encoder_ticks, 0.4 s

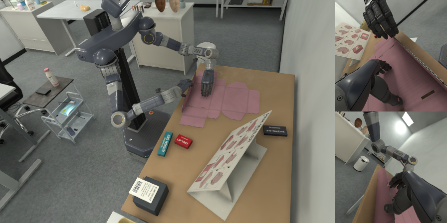R joints 45 52 -73 93 105 -62 -61, 448 -3 865, 7 50 -86, -2 86 50, 56, tips 8 9 124, 21 80 125, 4 80 125, -12 81 122, -27 83 109. L joints 35 58 -61 73 81 -82 -57, 534 116 796, 1 -1 -100, -13 99 -1, 90, tips 15 5 124, 21 -98 125, 5 -101 125, -12 -98 122, -27 -97 106. Torso joints 467. Base. Camera 906 -850 1694, -41 55 -72, 87 48 -13
2562,2642,1212,3107,3243,1343,1349,56,8,9,124,21,80,125,4,80,125,-12,81,122,-27,83,109,2446,2705,1354,2875,2969,1114,1401,90,15,5,124,21,-98,125,5,-101,125,-12,-98,122,-27,-97,106,467,0,0,2048

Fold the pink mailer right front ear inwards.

2605,2627,1179,3160,3228,1350,1368,53,15,12,124,21,80,125,4,79,125,-12,81,122,-27,83,109,2447,2695,1347,2858,2964,1114,1381,89,13,8,123,21,-98,125,6,-91,127,-12,-98,122,-28,-98,106,466,0,0,2048
